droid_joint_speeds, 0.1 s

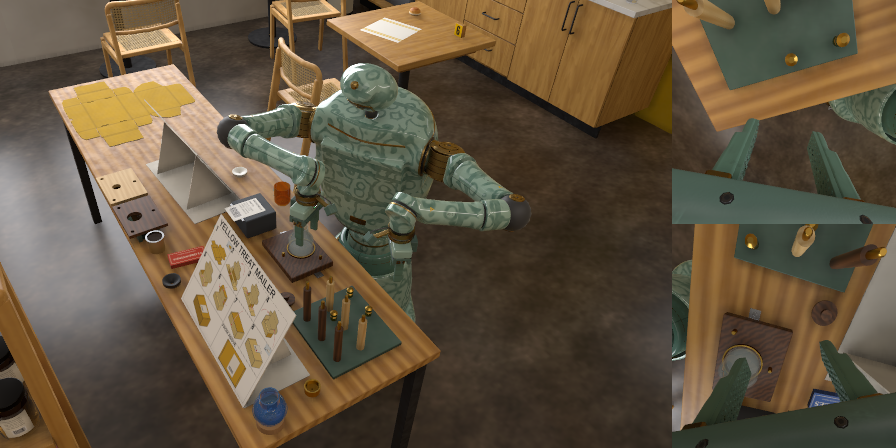R joints 122 16 -93 98 -109 109 -43, 477 -22 215, 1 0 -100, 100 -3 1, 70. L joints 117 55 -91 116 140 -117 41, 466 245 192, -1 1 -100, -87 -50 0, 50. Torso joints 211. Base. Camera 1548 558 1292, -69 -32 -65, -45 89 4

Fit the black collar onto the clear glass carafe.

[0.09, 0.74, 0.02, 0.66, 0.03, 0.10, 0.36, 0.37, 0.00, 0.00, 0.00, 0.00, 0.00, 0.00, 0.00, 0.55, 0.000, 0.000, 0.000, 0.00]
